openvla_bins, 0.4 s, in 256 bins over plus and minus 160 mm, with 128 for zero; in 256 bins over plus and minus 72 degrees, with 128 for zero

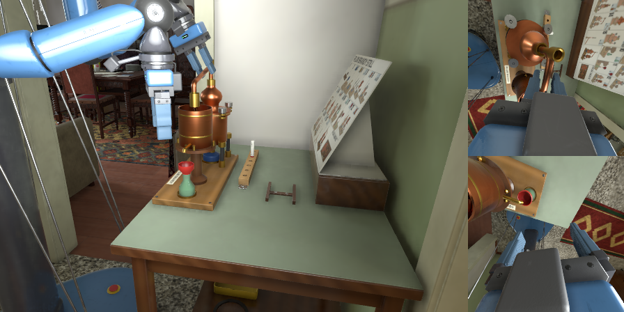R -157 -64 671, -2 93 35, 32 34 -89, 94. L -79 -242 879, 42 81 40, 89 -28 -37, 26. Base. Camera 1176, 2 -94 -35

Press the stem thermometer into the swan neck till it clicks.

128 128 128 128 128 128 255 123 117 123 128 128 128 71 128 128 128
